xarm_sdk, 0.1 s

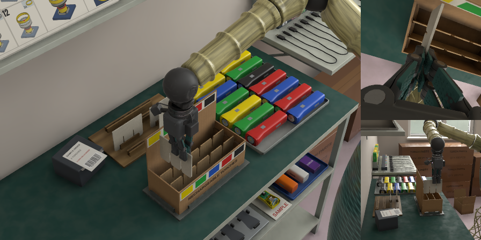R 579 217 1018, -1 1 -100, 9 -100 -1, 2. Base. Camera -190 893 2108, 54 -48 -69, -66 -75 -1
arm.set_servo_cartesian([579.3, 216.9, 1017.7, -179.6, 0.4, 5.1])
arm.set_gripper_position(16)
base.move(0.0, 0.0, 0.0)

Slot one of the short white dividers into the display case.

arm.set_servo_cartesian([581.1, 205.5, 1007.7, -180.1, 0.8, 3.8])
arm.set_gripper_position(0)
